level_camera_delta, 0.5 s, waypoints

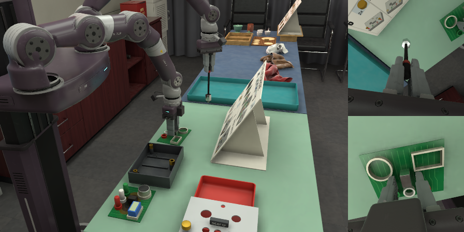R -23 626 1122, 0 100 0, -40 0 -92, 34. L 135 414 1269, 0 100 0, -95 0 -31, 13. Base. Camera 1451, -1 45 89, 100 3 0

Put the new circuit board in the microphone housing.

R501490500500500500466 L500500500500500500487 B500500500
